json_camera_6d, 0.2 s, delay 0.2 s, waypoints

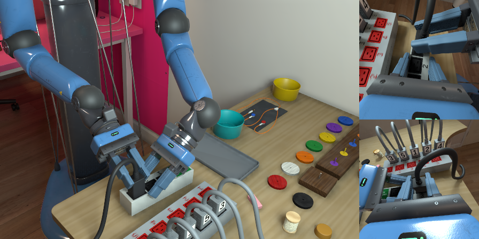R -96 130 784, 55 79 -27, -75 33 -58, 33. L -77 155 831, -63 77 -11, -65 -44 62, 50. Camera 639, 5 -83 -55
{"right": {"position": [-0.096, 0.130, 0.784], "rotation": [0.370, -0.518, -0.772, -0.748, 0.327, -0.578], "gripper": 0.033}, "left": {"position": [-0.077, 0.155, 0.831], "rotation": [-0.424, -0.460, -0.780, -0.651, -0.444, 0.615], "gripper": 0.050}}

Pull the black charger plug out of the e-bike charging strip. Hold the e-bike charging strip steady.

{"right": {"position": [-0.099, 0.121, 0.783], "rotation": [0.368, -0.521, -0.770, -0.744, 0.332, -0.580], "gripper": 0.000}, "left": {"position": [-0.075, 0.159, 0.833], "rotation": [-0.420, -0.438, -0.795, -0.663, -0.450, 0.598], "gripper": 0.040}}
